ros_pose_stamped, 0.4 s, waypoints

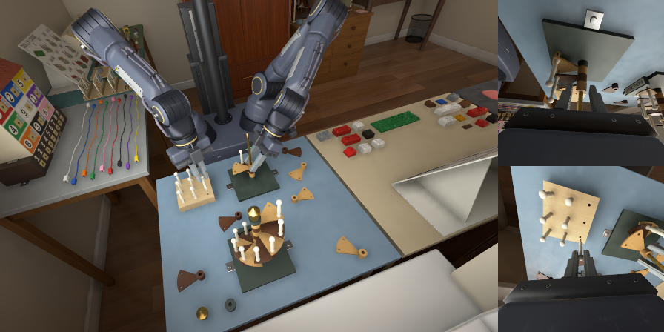R 430 -160 852, 16 6 -98, -34 94 0, 9. L 411 1 819, 5 -60 -80, 100 8 0, 32. Base. Camera 919 -126 1363, -67 16 -72, 32 94 -9
right_pose: {position: {x: 0.4301, y: -0.1601, z: 0.8524}, orientation: {x: -0.170, y: 0.981, z: 0.014, w: 0.086}}
right_gripper: {position: 0.0095}
left_pose: {position: {x: 0.4108, y: 0.0006, z: 0.8192}, orientation: {x: 0.642, y: 0.699, z: -0.216, w: 0.232}}
left_gripper: {position: 0.0315}
base: {forward: 0.0000, left: 0.0000, turn_left: 0.000}

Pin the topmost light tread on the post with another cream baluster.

right_pose: {position: {x: 0.4003, y: -0.0947, z: 0.8787}, orientation: {x: -0.018, y: 0.996, z: 0.005, w: 0.087}}
right_gripper: {position: 0.0000}
left_pose: {position: {x: 0.4117, y: 0.0120, z: 0.8336}, orientation: {x: 0.641, y: 0.699, z: -0.216, w: 0.232}}
